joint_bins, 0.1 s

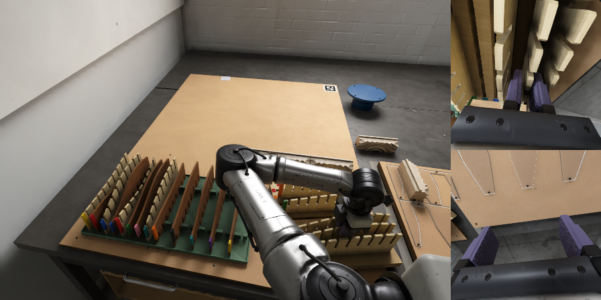R joints 87 77 -75 128 97 -100 52, 379 -360 220, 0 0 -100, 0 -100 0, 94. L joints 82 37 -92 132 -99 89 20, 358 107 102, 0 0 -100, -97 -25 0, 15. Torso joints 243. Camera -130 357 756, 75 16 -64, 20 -98 -1

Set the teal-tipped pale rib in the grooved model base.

128 128 128 128 128 128 128 255 131 128 130 129 132 130 128 42 128
